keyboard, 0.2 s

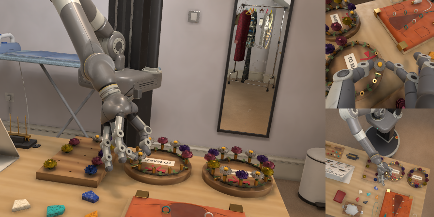R -36 373 848, 52 74 -42, -61 -2 -79, 29, tips 0 -27 176, 30 95 176, 0 25 178, -30 96 176. Camera 453, 2 28 96, 100 -8 0

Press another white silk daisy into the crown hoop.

> f5 x15
